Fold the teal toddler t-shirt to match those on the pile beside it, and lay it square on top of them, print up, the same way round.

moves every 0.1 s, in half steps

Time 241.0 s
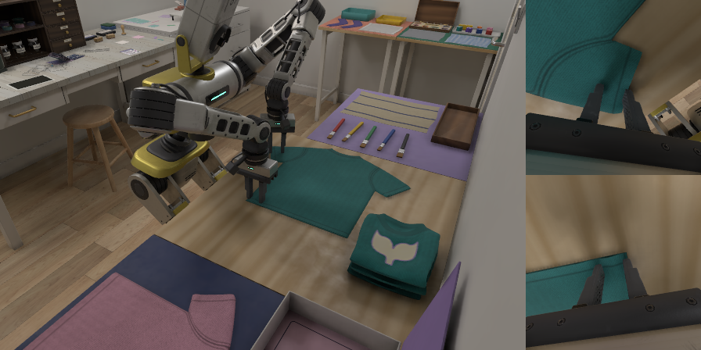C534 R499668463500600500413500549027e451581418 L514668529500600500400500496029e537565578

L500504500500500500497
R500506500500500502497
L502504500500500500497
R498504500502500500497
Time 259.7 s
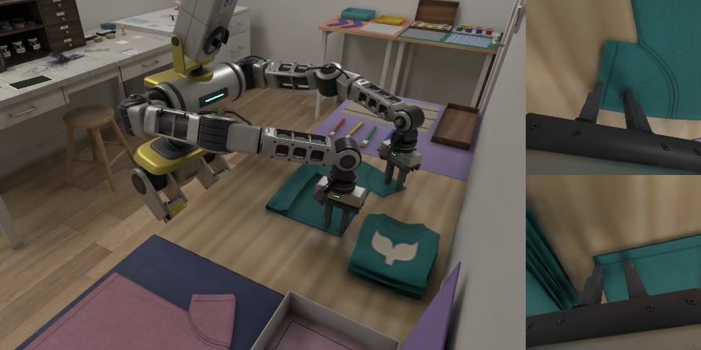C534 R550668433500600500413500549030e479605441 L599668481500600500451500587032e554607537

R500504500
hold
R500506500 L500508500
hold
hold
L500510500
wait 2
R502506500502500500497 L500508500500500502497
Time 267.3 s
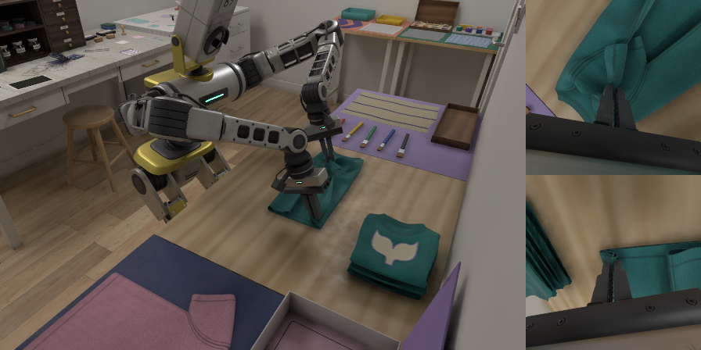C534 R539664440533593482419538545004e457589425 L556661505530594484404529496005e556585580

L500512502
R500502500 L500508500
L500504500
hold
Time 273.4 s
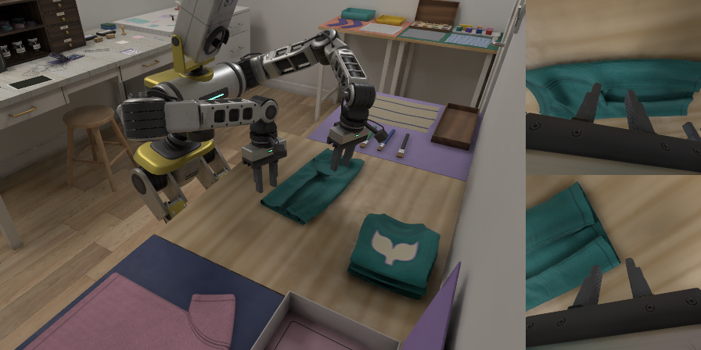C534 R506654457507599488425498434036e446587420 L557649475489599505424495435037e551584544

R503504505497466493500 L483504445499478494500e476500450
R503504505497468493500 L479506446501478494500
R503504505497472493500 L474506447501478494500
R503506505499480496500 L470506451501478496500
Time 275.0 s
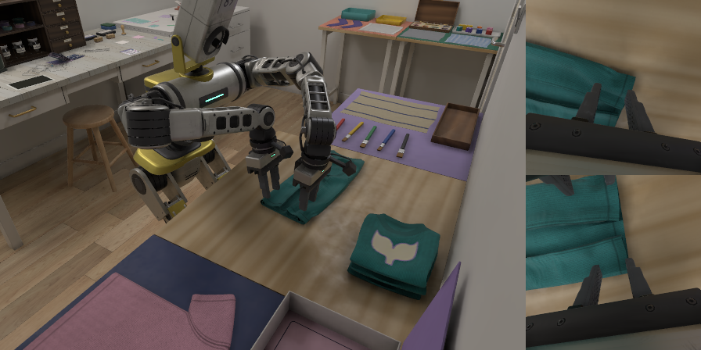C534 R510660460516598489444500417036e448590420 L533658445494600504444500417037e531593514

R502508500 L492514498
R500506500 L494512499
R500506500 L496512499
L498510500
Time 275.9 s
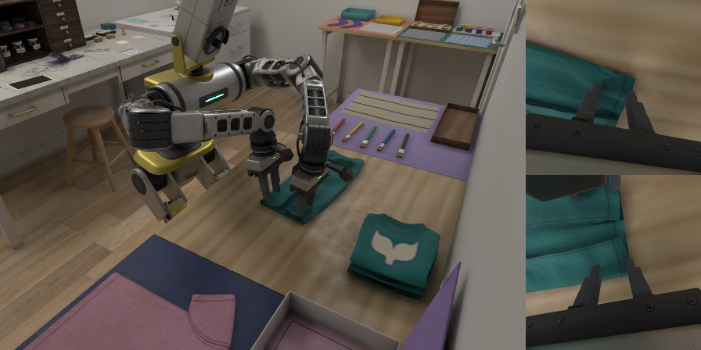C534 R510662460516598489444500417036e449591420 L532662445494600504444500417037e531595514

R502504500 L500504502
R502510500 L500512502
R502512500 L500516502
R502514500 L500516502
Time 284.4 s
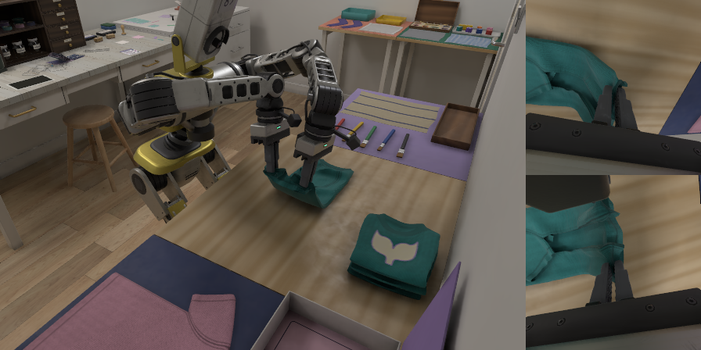C534 R510640459506597476445484418007e451579426 L531640445485598491444484419007e535586521

R522476533502500498500 L523476534
R525480536 L525480536502500500500
R525484536502500498500 L525484536502500498500
R525486536 L525486536502500498500
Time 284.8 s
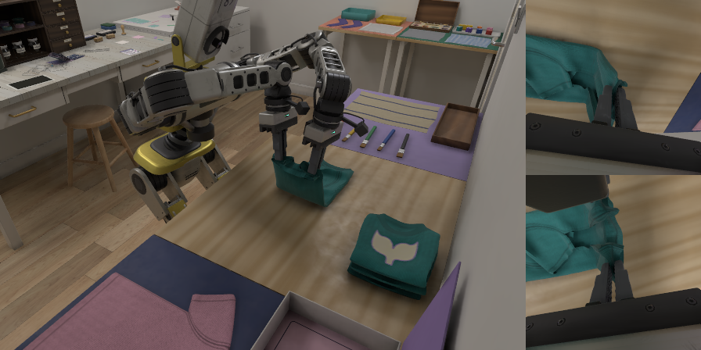C534 R516636467507597478445485418007e457577431 L536636452485599492444485418007e540582528

R525488538 L525488538
R525492538502500498500e526490532 L527492538502500498500
R527494538 L527496538e512486531
R527498538 L525498538
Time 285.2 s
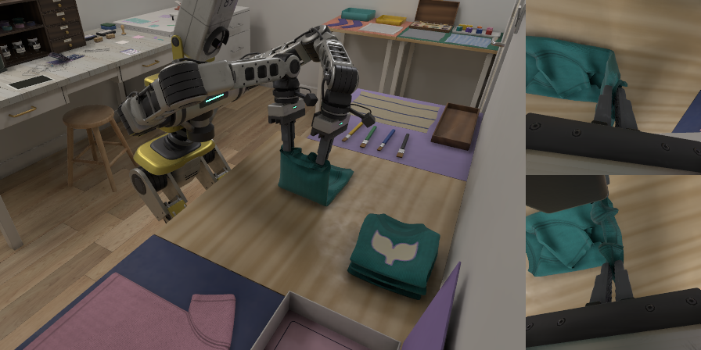C534 R522634475508597479445486418007e463575438 L542634461486599493444486418007e543579536

R527502538502500498500 L527500538502500498500
R525504538 L527504538
R525506538 L525506538
R527510538500500498500 L527508538502500498500
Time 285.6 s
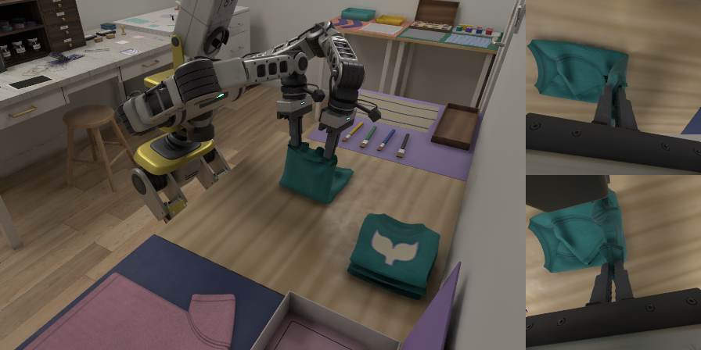C534 R527635483508598480445488418007e469576445 L547635468487599494444488418007e547578543

R527514538502500498500 L527512538
R523516536502500498500 L525516536
R523518536502500498500 L523518536502500498500
R523522534502500498500 L522522533
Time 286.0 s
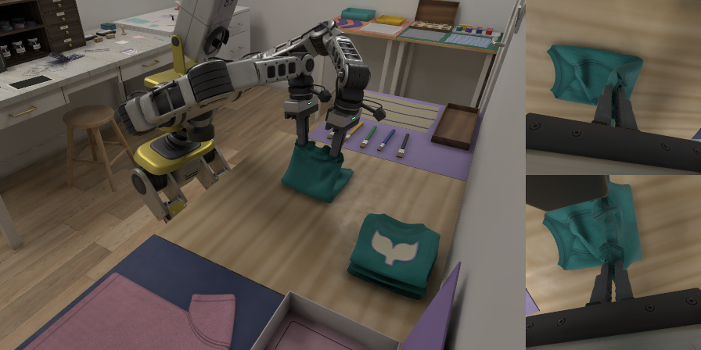C534 R533639492509598481444489418007e475579451 L553639478488599496444490418007e550579551

R522524531 L522524531
R520528531500500498500 L522528531502498498500
R520530531503500497500 L520530531
R517530526 L517532526502500498500
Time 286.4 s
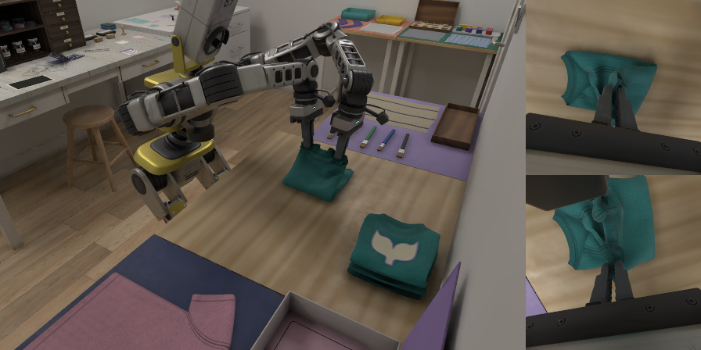C534 R537645499511598482444491418007e480582457 L558645484489599497444491418007e553581556

R516530522 L515532524
R512530519 L512528519
R509526514502500498500 L509526514502500498500
R506522510 L506522510
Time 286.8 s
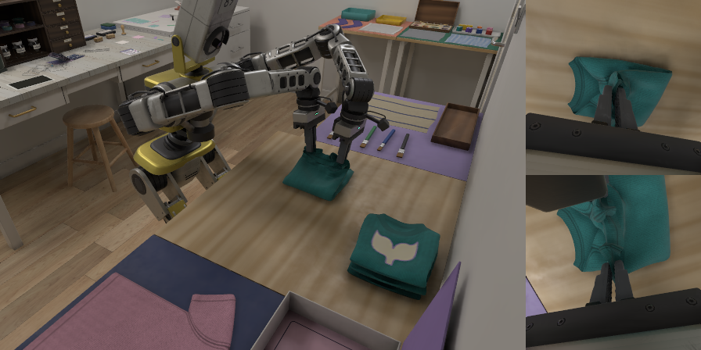C534 R540651502511598484444493418007e484586460 L560651488490599498444493418007e555584559

R505516507 L505516507
R503510505 L505510505
R502506502 L502506502
R502504500 L500504500
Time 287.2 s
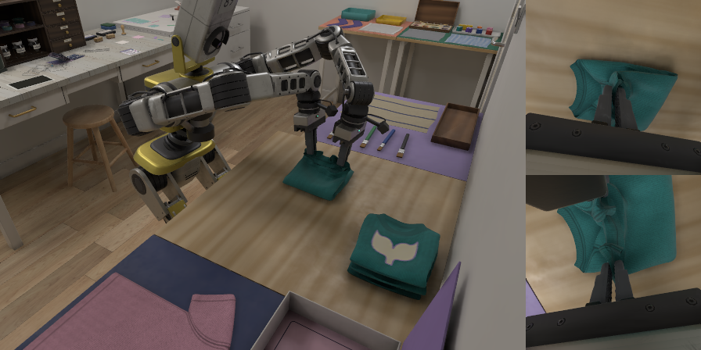C534 R540653503511598484444493417007e485588461 L561653489490599498444493418007e555585560

hold
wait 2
R500502502 L502500502
R501506504502500498500 L502502502500500498500
R503508505503500497500 L503506503503500497500
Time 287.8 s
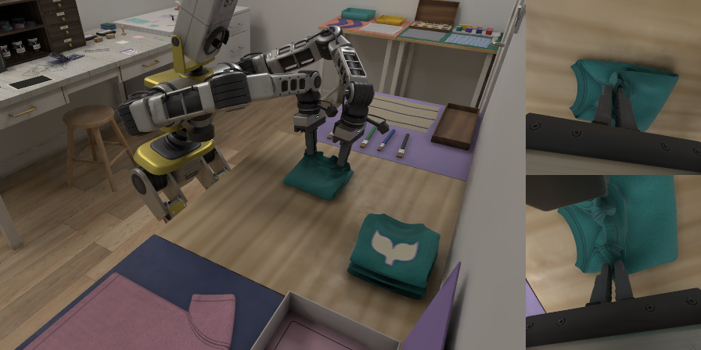C534 R541654504512598484444493417007e485588461 L561654489490600498444493418007e556585560

R503510503503500497500 L503510503505500497500
R503512503505500497500 L505512505505500497500
R505512503505500497500e498498498 L505514505505500497500
R503512503505500497500e500500498 L503514503505500497500
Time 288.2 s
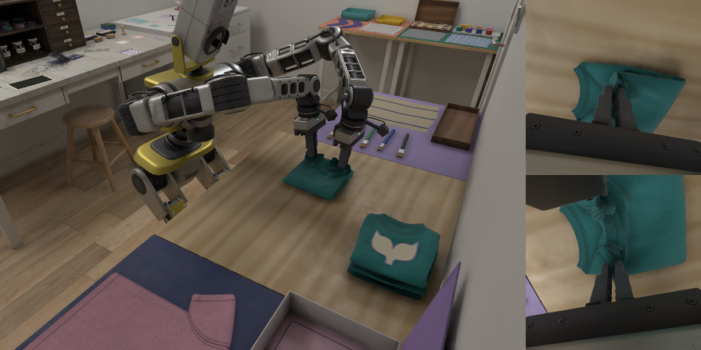C534 R541656504514598487444497417007e485589460 L562656490492600501444497417007e556585559

R502512502 L502512500
R502508498502500498500 L502508498502500498500
R502504498502500498500
R500502500 L500502500
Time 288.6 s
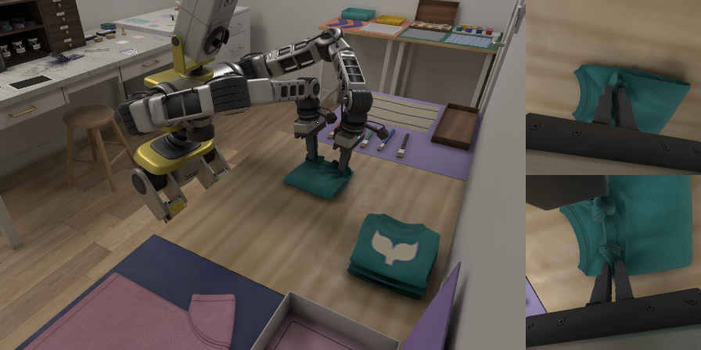C534 R542658504515598489444499417007e485589459 L563658490494600504444500417007e555586557

hold
hold
hold
R500502500502500498535 L500500500502498498535
R500502500505500497500 L500500500505498495500
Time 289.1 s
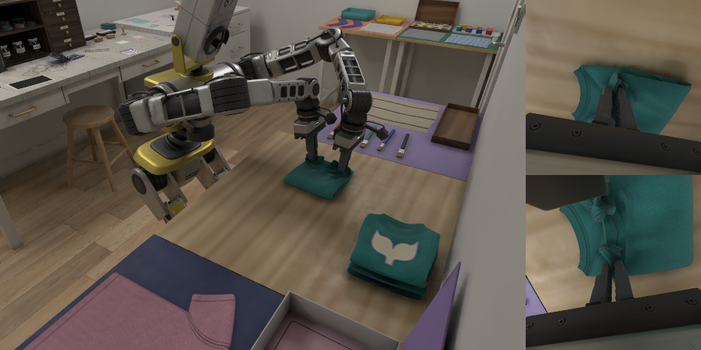C534 R542658505516598490444500417007e485590459 L563659490494600504444500417007e555586557

R500500500507500495500 L500500498508500493500
R500498500510500494500 L498500500510500494500e489488477
R500500500510500492500 L500500500511500494500
R500500500510500492500 L500498500510500492500
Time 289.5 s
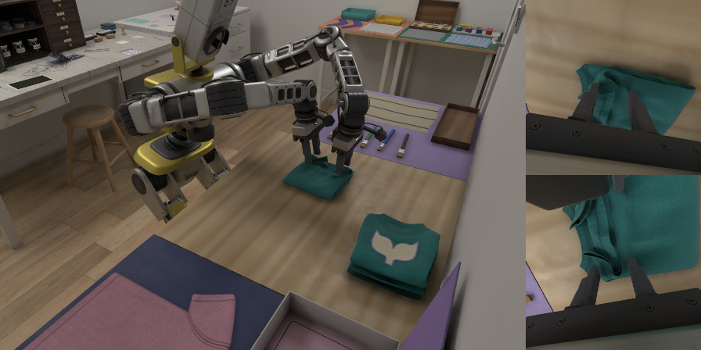C534 R542659505520598495444507417042e483590454 L563659490498599510444508417042e553584552

R500500500507500495500 L500500500508500493500
R500500500507500497500 L500500500505500497500
hold
L500502500502500500500
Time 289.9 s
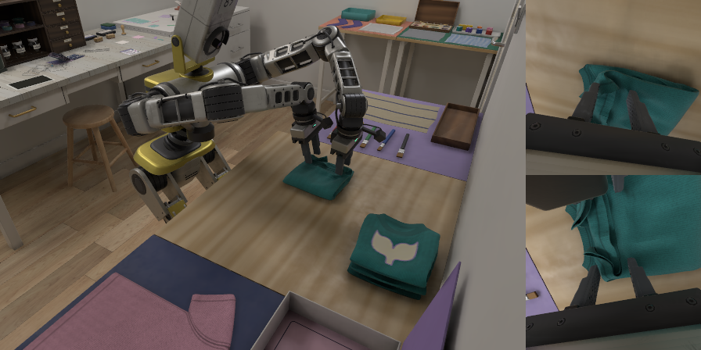C534 R542659504523597501444514418042e482591452 L563658490502599515445514418042e552583550

hold
hold
R500502500502500498500 L500500500502500498500
R502502500505500495500 L500502500505502495500
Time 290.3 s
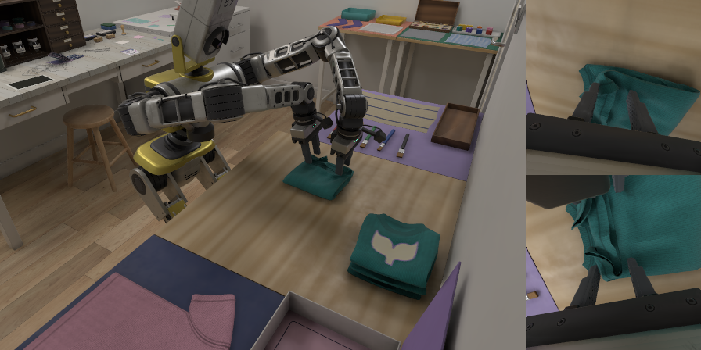C534 R542659505524597502445515418042e482591451 L563659490502599517445515418042e552583549

R502504500508500493500 L502504502508502493500
R503504505508500493500 L503504505508500493500e500506492
R508504512505500495500 L508504512507498495500
R511502515505500497500 L511502517e510510510
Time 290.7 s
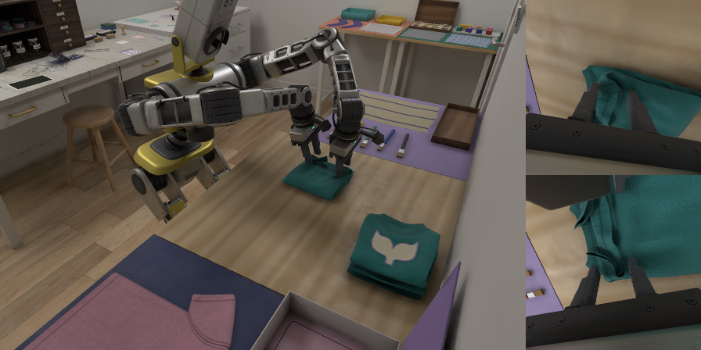C534 R543660506528596506445521419042e481592449 L563660491507597522446522419042e552584548

R513500517 L512500519502500498500
R512500519 L512502519
R512500521 L512502519
R512500519 L512500519
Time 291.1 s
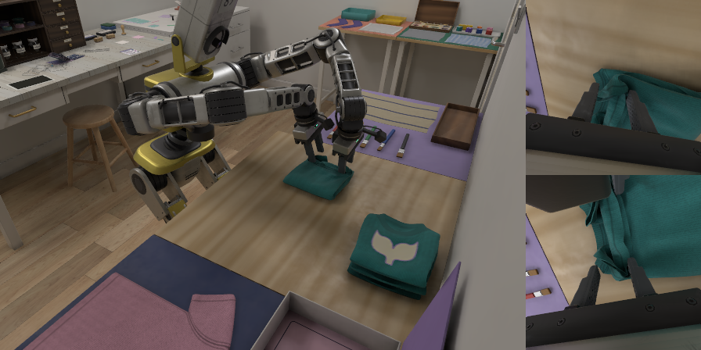C534 R546660510529596508446523419042e483593453 L566660496507597523446523419042e554585551

R512500519 L514500519
R514500519502500498500 L514500519
R514502519 L512500519502500498500
R512500519 L513498517e507508516
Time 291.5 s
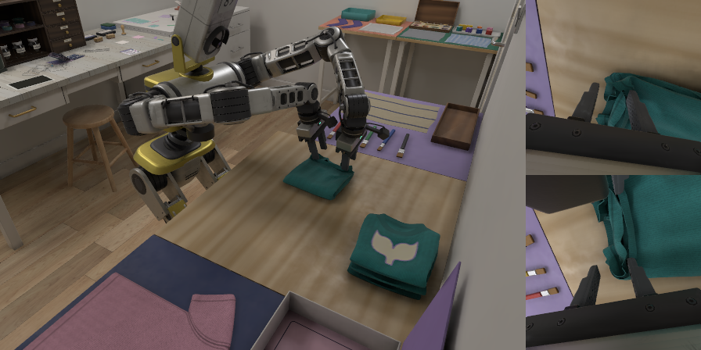C534 R548660513529595509446524420042e485594456 L569660499508597523446523419042e555585555

R512500519 L513498517e510514521
R512500519502500498500 L514500521502500498500e508512518
R512500519505500497500 L512500519505500497500
R513498517505500497500 L510498519505500497500
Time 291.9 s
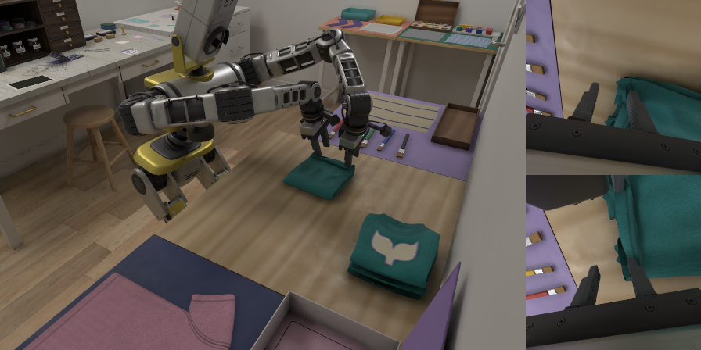C534 R551660518530595510446525420042e487595460 L572660504509596525446526420042e556587559

R512496519505500495500 L512496519505500497500
R512494519507500495500 L513494517507500495500
R511490517507500495500 L511492515507500495500
R509488514505500495500 L509488514507500495500
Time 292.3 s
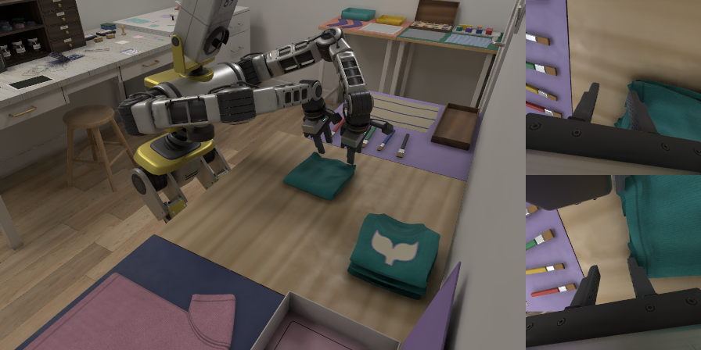C534 R554658522533593515447531421042e488596461 L575658508512595530447531421042e556586560

R510484512505500495500 L509484514505500497500
R508482510505500497500 L506482510505500497500
R505480507504500499500 L505480507
R501480504 L503480505502500498500
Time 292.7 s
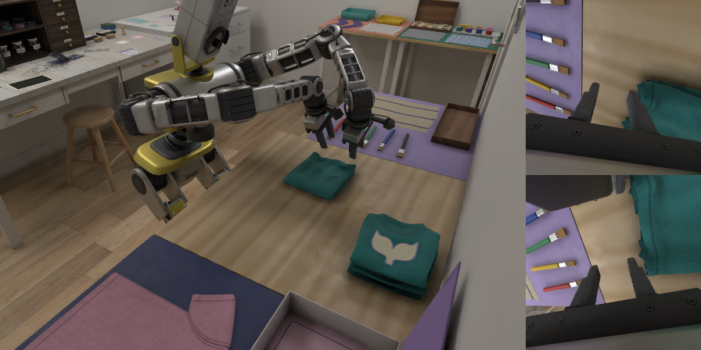C534 R556654525535592518448535422042e488596462 L576654510514593533448535422042e555584560

R502482502 L502482502
R502486500 L500484500
R500490502 L500490500
R500494500 L500494500
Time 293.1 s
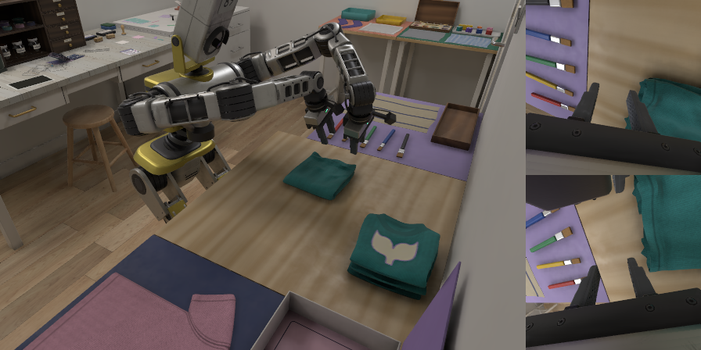C534 R556651525535592518448535422042e488594462 L576651510514593533448536423042e555583561

R500496500
hold
R500500500
hold
R500502500500500500512 L500500500500500500512
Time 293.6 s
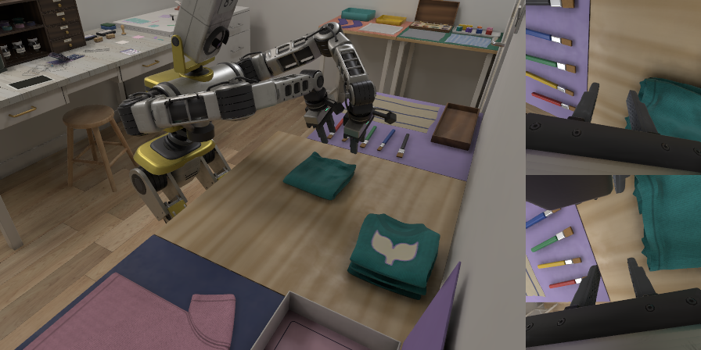C534 R556651525535592518448535422042e488594462 L576651510514593533448536423042e555583561

R497500495 L502500500
R490500490
R484498480 L503500503
R478498471 L505498503
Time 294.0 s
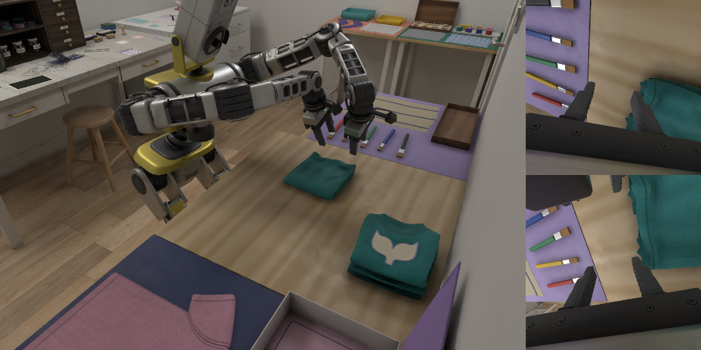C534 R554651523535592518448535422054e486593459 L577651510514593533448536423054e555583561

R470498461 L507498504
R465498452 L507496504
R461498443502504500500e467484446 L505496503498496500500
R458498438502510502500 L504498501498488502500
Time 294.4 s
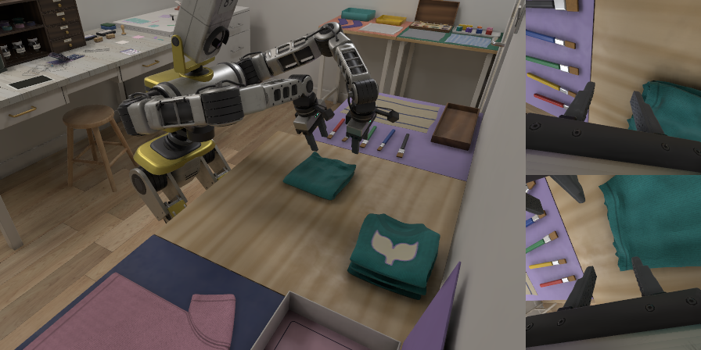C534 R548650514536592518448536423054e480591448 L578650511514593533448536422054e555583562

R459496434503518507500 L502498498495480503500
R463498433504526509500 L500500498493474503500
R469498434506528510500 L498500498491470502500
R472498439506528510500 L497500495491468502500
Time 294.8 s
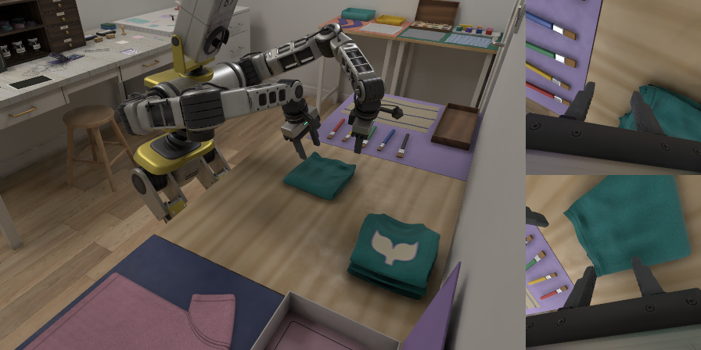C534 R538649498534593515433535435054e471589437 L578650511506595530464530412054e555584562

R477500444504528511500 L493500492491470502500
R483500447504528511500 L491500492491470502500
R488500450504528509500 L491500492491470504500
R494502454506528510500 L490502490491470504500
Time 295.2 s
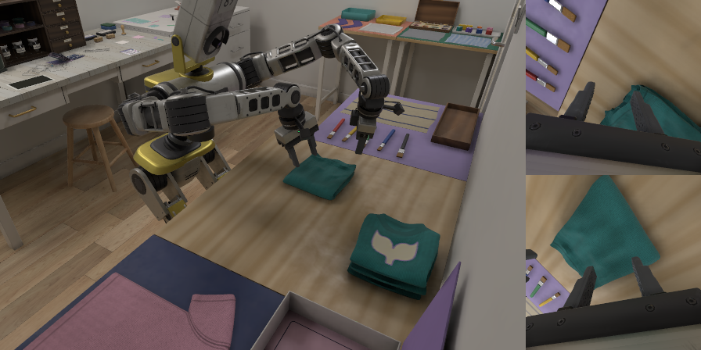C534 R534649487530594512419532450054e465588431 L577650510499597525483525405054e556585564

R499502459506528510500 L488504487491470502500
R502502464504526509500 L486504487491470502500
R503502468504526509500 L486502489491470502500e498496508
R506504471504528509500e498496502 L486504489491470502500e498494508
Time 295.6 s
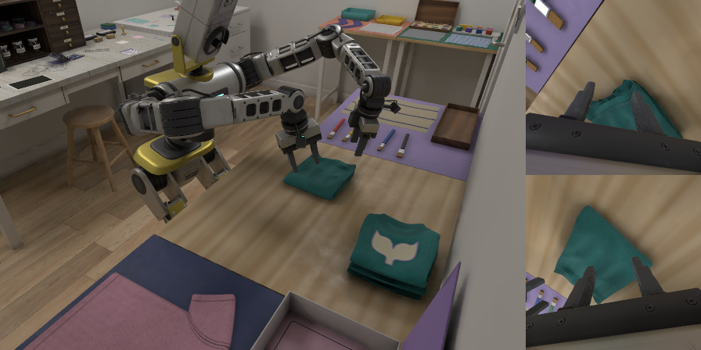C534 R534650477526596510408527472054e462589429 L574651507491598516508517402054e556585565

R509504475504528509500e503494505 L486504489491470502500
R512502480505528507500 L486504489491470504500
R514504483507528508500 L486506487491470504500
R517506485506528510500 L486506487491470502500
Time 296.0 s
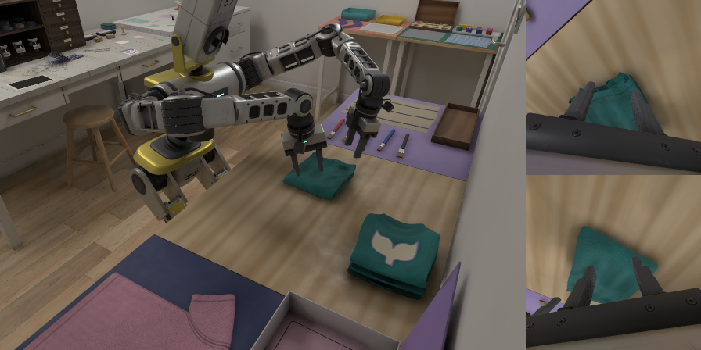C534 R536651472521597509403522494054e464589430 L571652504486599507530511405054e556585568

R519508490504528509500 L486506487491470502500
R518508494504528509500 L486506489491470504500
R520506494505528507500 L488506489491470504500
R519506498505528507500 L490506490491470502500e504510519
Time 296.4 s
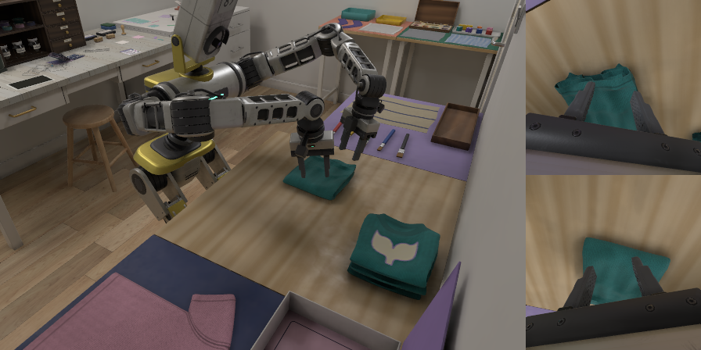C534 R541652471516598509402515516054e468590433 L568653501483598497551506414054e557586571

R518508500506526510500 L490508490493470503500e506516520
R518510502506526510500 L490508492491470502500e504514519
R518512504505528507500 L491508492491470504500
R516510503505528507500 L493508492491470504500
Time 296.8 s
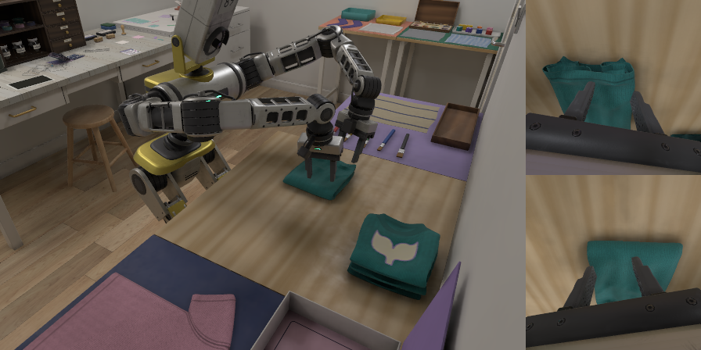C534 R544654471512599510406508534054e472592437 L566655500483598488567502426054e557588576

R515510505505526507500 L495508493491470502500
R513510505505524507500 L495508497493474503500
R509508506503518507500 L496508499496482501500
R505508503501510504500 L498508498496488501500
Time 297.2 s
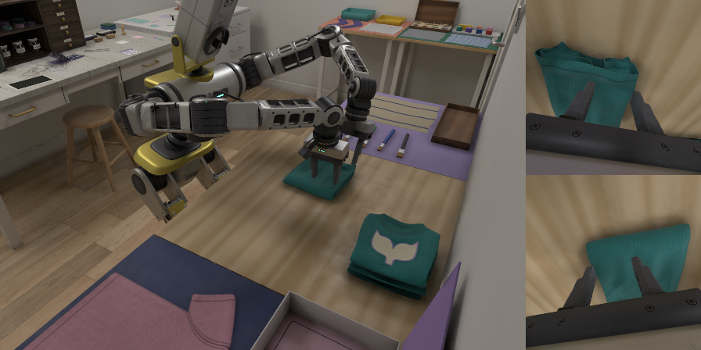C534 R547656472508599511415501553054e476594440 L565657498485596478582500443054e557589579

R503508503502504500500 L498506498
R502506502 L500504500500498500500
R500502500500500500500 L500502500
R500502500 L500502500
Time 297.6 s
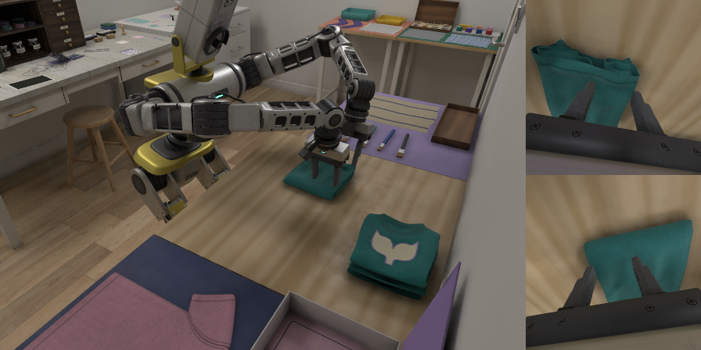C534 R548658472508599512416500555054e476595441 L565657498485596477584500445054e557589580

hold
hold
hold
L498500498
R500502500500500498500 L497502495498500500500
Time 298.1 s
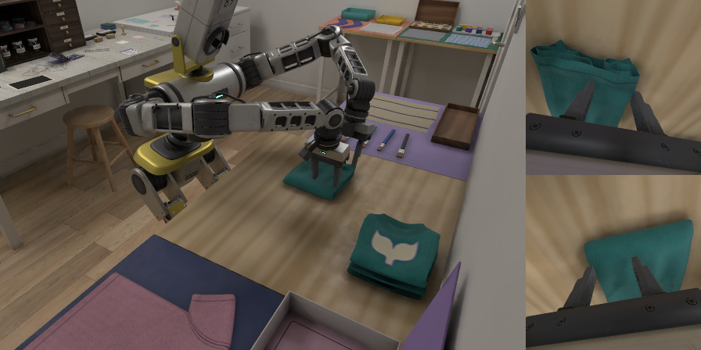C534 R548658472508599512416500554054e477595441 L565658498485596477584500445054e557589579

R498504498 L493504492497500497500
R497504497503500497500 L491506492497500495500
R498508498 L493508492495500495500
R498510498503500497500 L495510493495500497500
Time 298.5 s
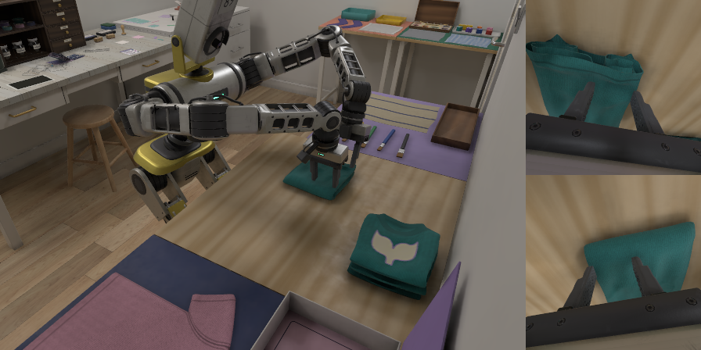C534 R547659472510599513416501554054e475596439 L563659497487596475584497445054e557589580

R498512500503502497500 L497514497497500497500
R498514500503502497500 L497514497497500497500
R500516500 L498516500
R500514498 L500516500
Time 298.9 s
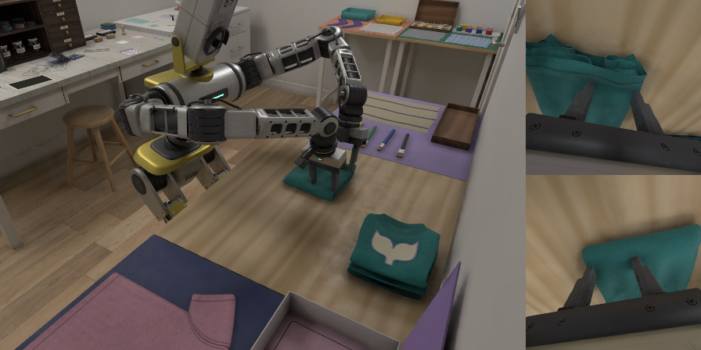C534 R547662472512598515417502555054e474597437 L562662496489595472583493445054e558590580

R500510500 L500512500
R500506500 L500506498
R500504500
hold
